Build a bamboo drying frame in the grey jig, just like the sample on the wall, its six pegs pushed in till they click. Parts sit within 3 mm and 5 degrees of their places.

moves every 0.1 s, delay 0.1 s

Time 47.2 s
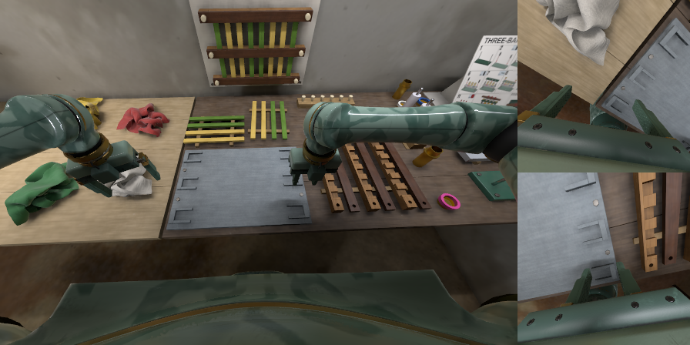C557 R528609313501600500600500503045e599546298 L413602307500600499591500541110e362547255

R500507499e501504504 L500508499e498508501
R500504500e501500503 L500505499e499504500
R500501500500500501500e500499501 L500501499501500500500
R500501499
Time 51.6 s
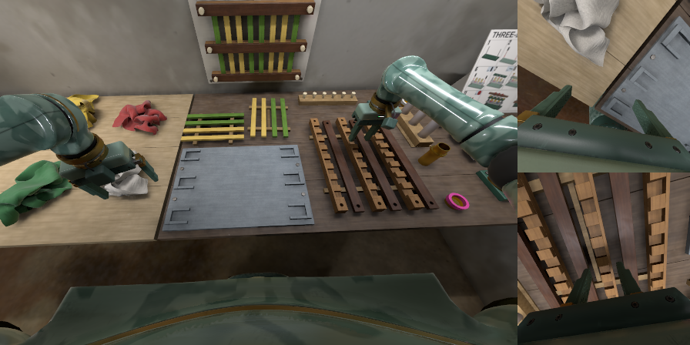C557 R582611358500600500400500496045e607557289 L413600305500600500591500541110e361547254

R500522499
R500526499500501501500
R500523499
R500517499
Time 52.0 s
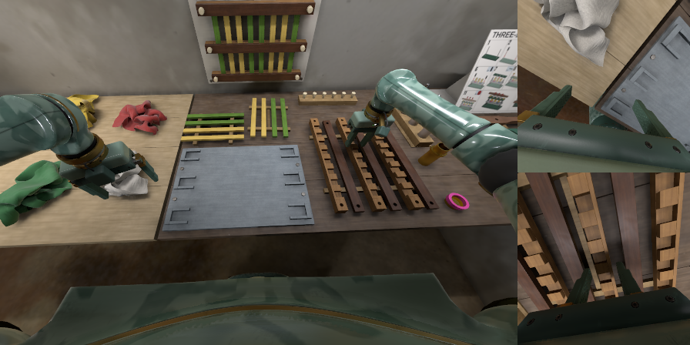C557 R582620357499600500400499497045e605561288 L413600305500600500591500541110e361547254

R500510499
R500504500
R500501500
hold
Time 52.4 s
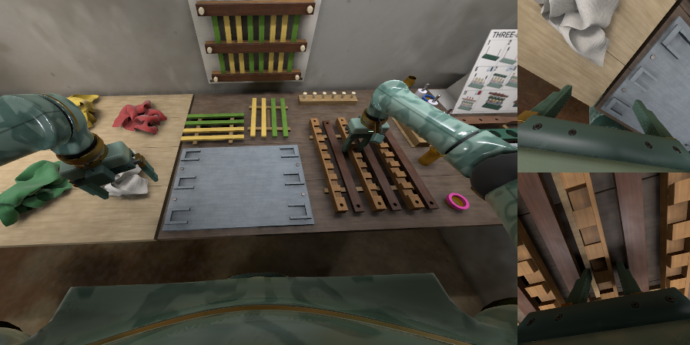C557 R582625357499600500400499497045e605563288 L413600305500600500591500541110e361547254

R500499499500500500460
R500499499500500500460
R500500500500500500460
R500500500500500500490
